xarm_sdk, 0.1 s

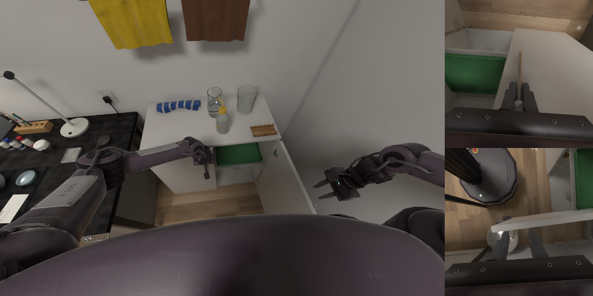R 253 -424 433, 0 26 -97, 100 0 0, 35. L 522 39 280, 34 0 -94, 0 100 0, 12. Base. Camera 124 -10 1039, 54 -6 -84, -11 -99 0
right.set_servo_cartesian([253.0, -424.5, 433.5, -179.9, -15.0, 89.9])
right.set_gripper_position(267)
left.set_servo_cartesian([522.5, 38.7, 280.5, -180.0, 19.7, 179.9])
left.set_gripper_position(91)
base.move(0.0, 0.0, 0.0)

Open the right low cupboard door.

right.set_servo_cartesian([253.1, -424.6, 433.6, -179.9, -15.0, 89.9])
left.set_servo_cartesian([527.8, 37.3, 280.7, -180.1, 19.7, 180.8])
left.set_gripper_position(54)
base.move(-0.2, -0.1, 0.0)
